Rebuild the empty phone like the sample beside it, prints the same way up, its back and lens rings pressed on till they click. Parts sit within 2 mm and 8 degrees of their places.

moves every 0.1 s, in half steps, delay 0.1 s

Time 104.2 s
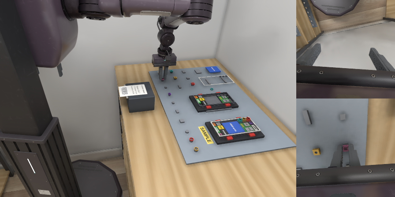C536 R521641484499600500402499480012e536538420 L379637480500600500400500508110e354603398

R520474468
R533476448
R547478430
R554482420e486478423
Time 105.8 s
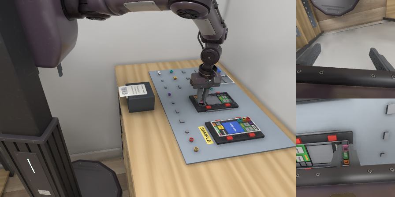C536 R559636430500600500402500480012e524522381 L379637480500600500400500508110e354603398

R500516497
hold
hold
hold
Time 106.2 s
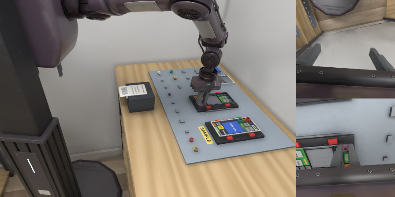C536 R560639429500600500402500480012e525523382 L379637480500600500400500508110e354603398

R497498500
hold
hold
R497498500
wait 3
R499498499500500500517
hold
hold
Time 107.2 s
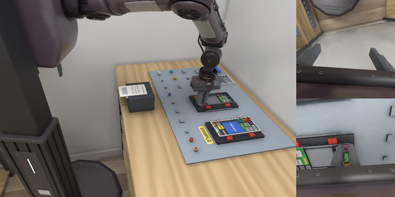C536 R560639430500600500402500480012e525523382 L379637480500600500400500508110e354603398

hold
hold
hold
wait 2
R497490497
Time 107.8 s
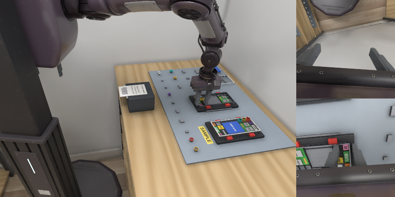C536 R560639429500600500402500480029e525523382 L379637480500600500400500508110e354603398

R496482501500500500495
R487480515
R476480533
R465482557
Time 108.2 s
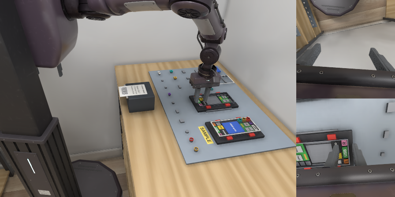C536 R558635432500600500402500480029e525522382 L379637480500600500400500508110e354603398

R454486575
R447490587
R444494593e527530544
R442498594
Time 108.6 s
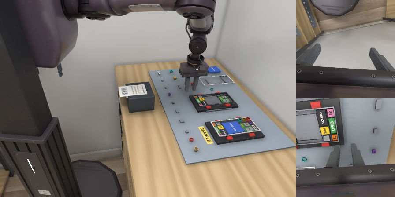C536 R548633449500600499402500480024e528524387 L379637480500600500400500508110e354603398

R441498595
R441500595
R441502595
R441506592
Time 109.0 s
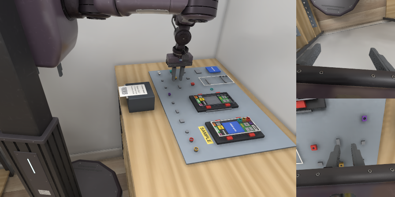C536 R535633470500600499402500480024e534531402 L379637480500600500400500509110e354603398

R441508592
R445510588
R450512579
R459512562
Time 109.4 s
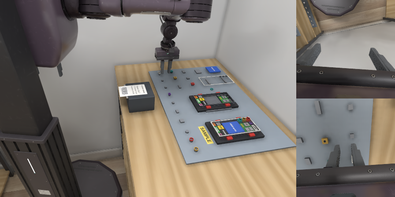C536 R523635491500600499402500480024e536538422 L379637480500600500400500508110e353603398

R468512545
R480512529
R489510515
R494504505
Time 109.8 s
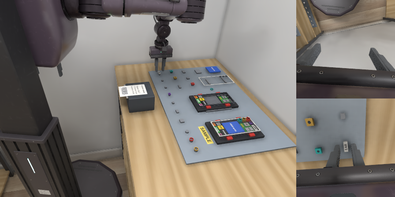C536 R518639500500600499402500480024e535542434 L379637480500600500400500508110e353603398

hold
hold
R499506499
R500512500
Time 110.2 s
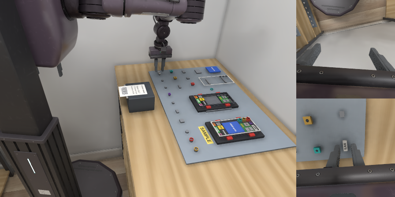C536 R517639501500600500402500480024e534543435 L379637480500600500400500509110e353603398

R500512500
R499508499
R497504497
hold
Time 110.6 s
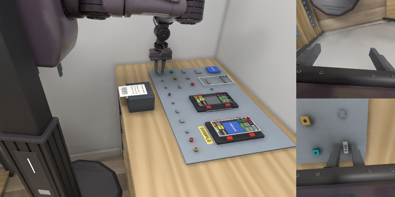C536 R518642501500600499402500480024e534543436 L379637480500600500400500508110e353603398

hold
R499498499501500499485
hold
R497498497500500500500
hold
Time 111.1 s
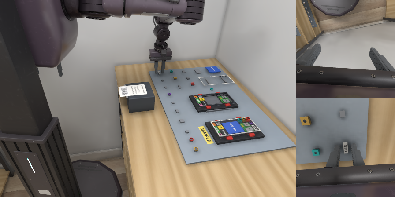C536 R518642501500600500402500480023e534544435 L379637480500600500400500508110e353603398

R499498499
R499498499500500500497
hold
hold
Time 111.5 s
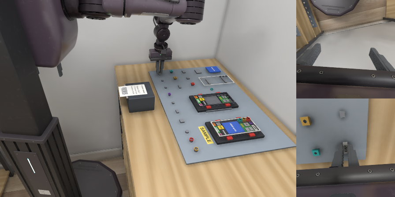C536 R518642501500600500402500480009e534544435 L379637480500600500400500508110e353603398

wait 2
R497488500
R500480497
R515476486
R531476472
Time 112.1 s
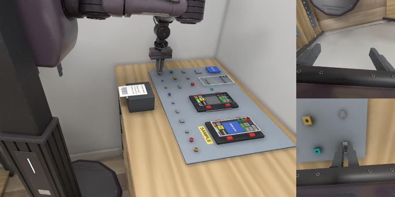C536 R518640500500600500402500480009e534543435 L379637480500600500400500508110e353603398

R551478455
R569480442
R582484433
R586486429
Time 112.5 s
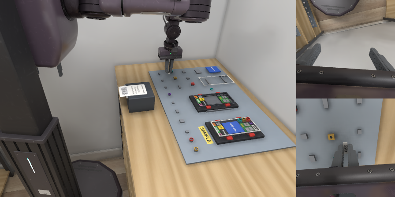C536 R531635490500600500402500480009e536539424 L379637480500600500400500509110e353603398

R588488427
R589490429
R591492427e496490452
R589494426
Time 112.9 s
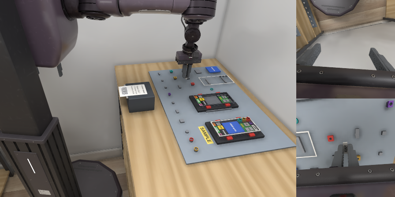C536 R549634476500600500402500480009e536534411 L379637480500600500400500509110e353603398

R588496427
R588498427
R588500427
R586500429
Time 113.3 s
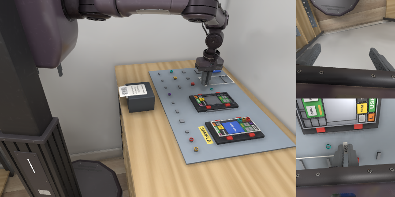C536 R571633458500600500402500480009e534532403 L379637480500600500400500508110e354604398

R582502430
R576504438
R559506451
R543508464
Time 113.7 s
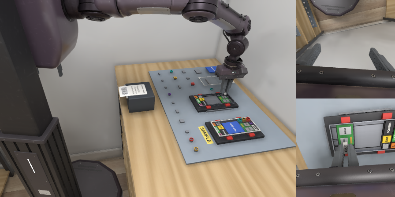C536 R589634444500600500402500480009e535531405 L379637480500600500400500508110e354604398

R528508477
R513508485
R503512492
R500514497
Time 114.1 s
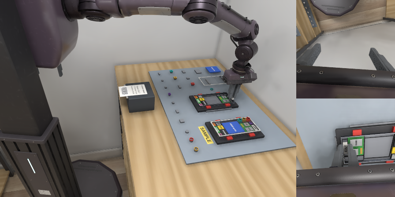C536 R595637440500600500402500480009e535533408 L379637480500600500400500508110e354604398

R499508499
hold
R496498498
hold
R497498497500500500517
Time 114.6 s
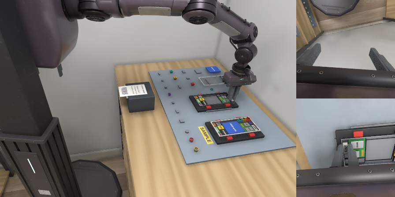C536 R595639440500600500402500480009e536534409 L379637480500600500400500508110e354604398

hold
hold
hold
hold
hold
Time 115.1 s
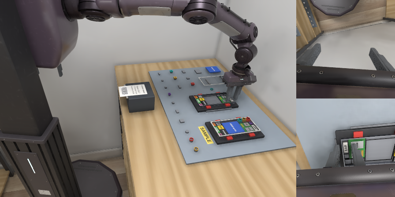C536 R595639440500600500402500480026e536534409 L379637480500600500400500508110e354604398

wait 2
R497494500
R496492498500500500474
R495492491
R492494486
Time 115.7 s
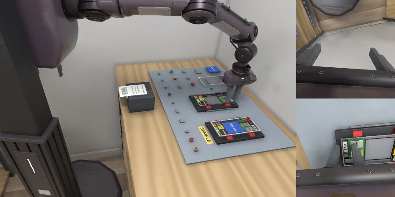C536 R595638440500600500402500480026e536534409 L379637480500600500400500508110e354604398

R492498486
R495500491
R497498494
R497498497
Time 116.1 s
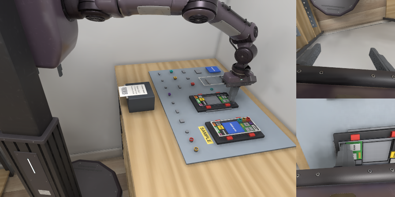C536 R594638438500600500402500480000e535532407 L379637480500600500400500508110e354604398

R497502497
R497506497
R497504500
hold
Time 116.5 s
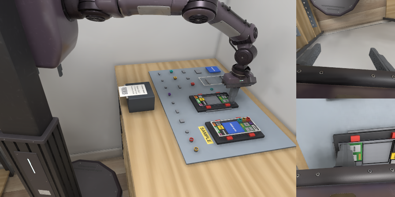C536 R594639437500600499402500480000e535533407 L379637480500600500400500508110e354604398

hold
R499500501
R499498501
R496498501
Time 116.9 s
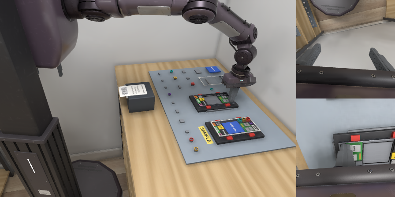C536 R594639438500600499402500480000e535533407 L379637480500600500400500508110e354604398

R497498500
hold
R497494500
R497490500501500499528
R503490506
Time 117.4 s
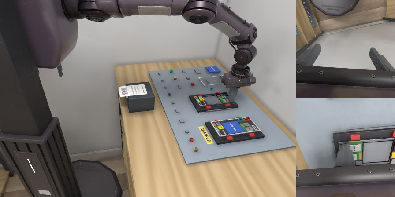C536 R594639438500600500402500480000e535533407 L379637480500600500400500508110e354604398

R505492512
hold
hold
R499498499500500500500
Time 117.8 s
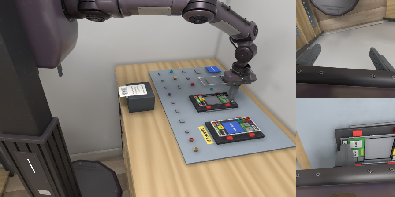C536 R595638440500600500402500480006e535533408 L379637480500600500400500508110e354604398

hold
hold
hold
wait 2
R479488501500500500496
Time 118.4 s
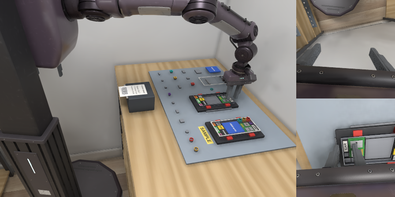C536 R595638440500600500402500480028e535533409 L379637480500600500400500508110e354604398

R457478504e493488466
R435478509e488484446
R415484513
R399488514
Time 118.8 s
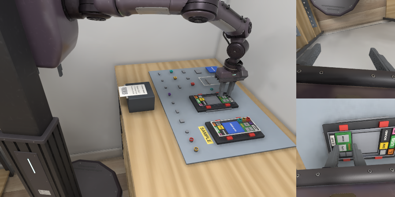C536 R585634442500600500402500480024e534531401 L379637480500600500400500508110e354604398

R393492517
R390496520
R390500520e488498473
R390502517e491502478
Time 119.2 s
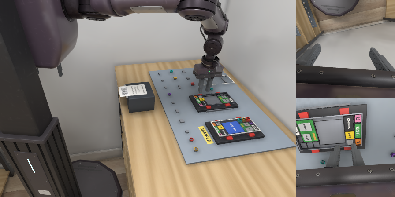C536 R562633446501600500402501480024e530527391 L379637480500600500400500508110e354604398

R392506515e494500484
R397510516e499500499
R407512515e503504503
R424512512
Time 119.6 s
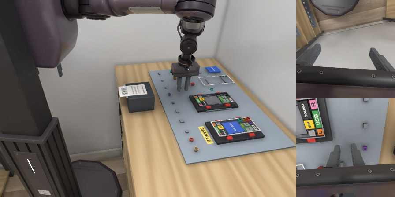C536 R541635449500600500402500480024e528527387 L379637480500600500400500509110e354604398

R443512509
R463512504
R479510501
R490506498
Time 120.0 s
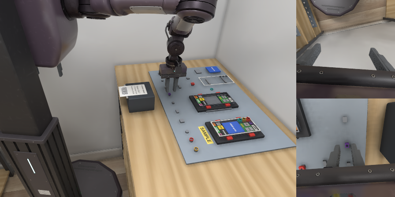C536 R528638452500600500402500480024e530528390 L379637480500600500400500509110e354603398

R496502498
hold
hold
R500504500500502500500
R500512500
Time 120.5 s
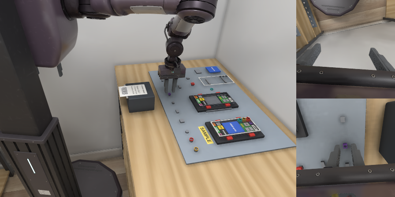C536 R527639452500600500402500480024e530528390 L379637480500600500400500509110e353603398

R499514499500502500500
R499510499
hold
hold
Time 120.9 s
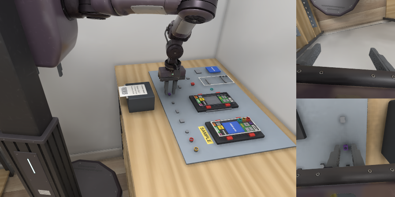C536 R528642452500600500402500481024e531528392 L379637480500600500400500509110e354603398

R499498499500500500485
R499498499
hold
hold
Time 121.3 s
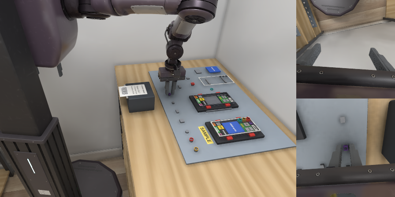C536 R528642452500600500402500481010e531528392 L379637480500600500400500508110e354603398

R499498499501500499497
hold
R497498497
hold
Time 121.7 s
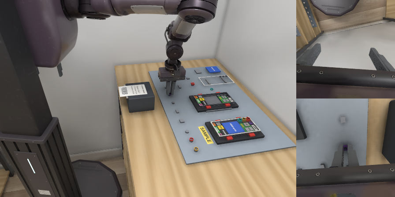C536 R528642452500600500402500481009e531528392 L379637480500600500400500508110e354603398

hold
R497488500
R501478499
R516474496
R536474494
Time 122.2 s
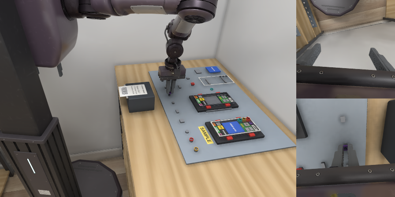C536 R528640452500600500402500481009e530528391 L379637480500600500400500508110e354603398

R560478494e495500488
R580480492e497504497
R594484490e501502504
R601486489e506502516
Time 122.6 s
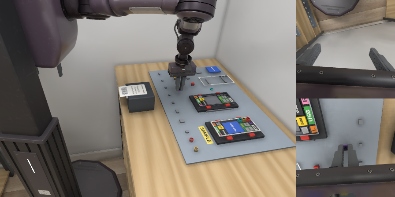C536 R541635451500600500402500481009e529527388 L379637480500600500400500509110e354604398

R602490490500498500500e510502523
R602494490e513506529
R602496490e515512537
R602498490e517516542
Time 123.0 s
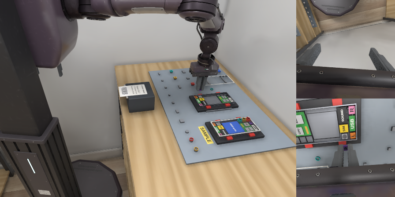C536 R564633449499600500402499480009e531528393 L379637480500600500400500508110e354604398

R595502491
R587504491
R568506491500498497500
R551508494
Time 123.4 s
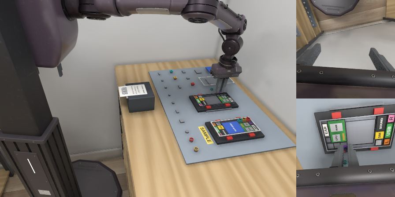C536 R583634447499600500402499480009e534532403 L379637480500600500400500508110e354603398

R533508494
R517510495
R506514497
R500514497
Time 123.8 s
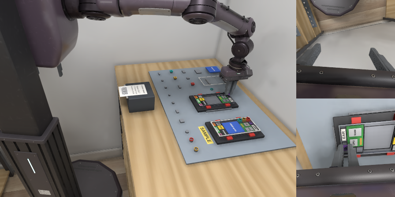C536 R593637446500600500402500479009e536535410 L379637480500600500400500508110e354603398

hold
hold
R497498500
hold
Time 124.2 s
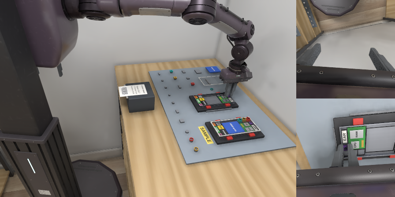C536 R594639446500600500402500479009e536535411 L379637480500600500400500508110e354603398

hold
hold
R497498497500500500517
hold
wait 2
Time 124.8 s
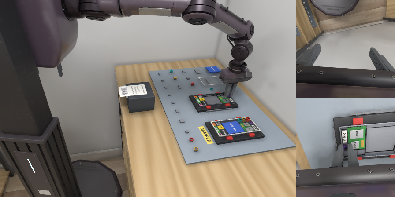C536 R594639446500600500402500479009e536535412 L379637480500600500400500508110e354603398

hold
hold
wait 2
R499490499
R496482501500500500503
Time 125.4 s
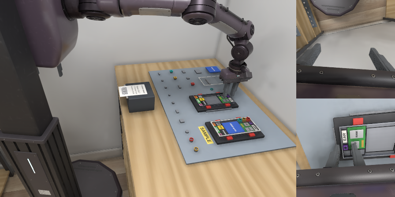C536 R594639446500600500402500479026e536535412 L379637480500600500400500508110e354603398

R483478511
R467478523
R447482537
R430488554
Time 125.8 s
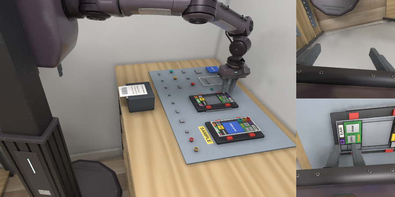C536 R591635449500600500402500479029e536534409 L379637480500600500400500508110e354603398

R418494562
R414500566
R418506565
R424510559
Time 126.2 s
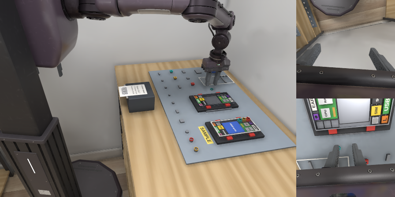C536 R576634460500600500402500479029e535533407 L379637480500600500400500508110e354603398

R439512546
R456512532
R472512520
R483512511
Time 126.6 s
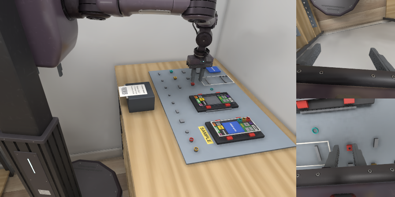C536 R562636472500600500402500479029e536534411 L379637480500600500400500508110e354603398

R490508504
hold
hold
hold
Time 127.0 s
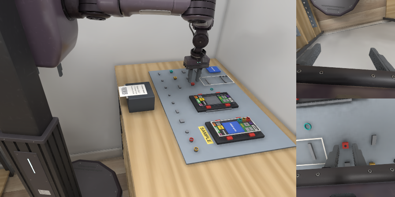C536 R559639475500600500402500479029e536535413 L379637480500600500400500509110e354603398

R499504496
R500510497
R499512499
R497508500
hold
